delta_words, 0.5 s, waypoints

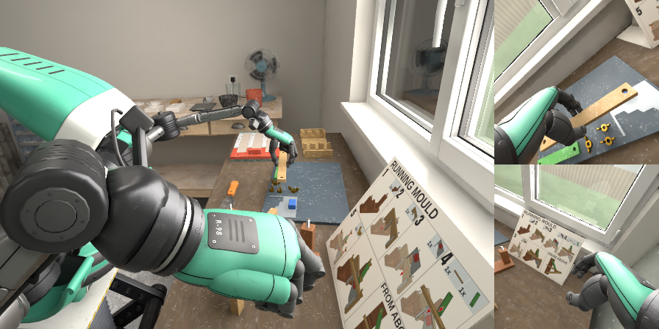R 7 246 251, 11 93 35, 99 -13 3, 36, tips 15 21 124, 24 72 125, 6 72 126, -10 41 66, -22 39 60. L 103 443 1010, 2 100 0, -99 1 12, 23, tips 15 -25 124, 24 -63 126, 7 -63 125, -10 -43 56, -22 -42 51. Base. Camera 1413, -2 40 92, 100 6 0

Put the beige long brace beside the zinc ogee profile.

R right 0t500500500i500500500m501500500r500500501l500500500 L left 68 up 42 near 173 ccw 5 close 14t502478494i498510496m499510496r500501500l501500500 B500500500
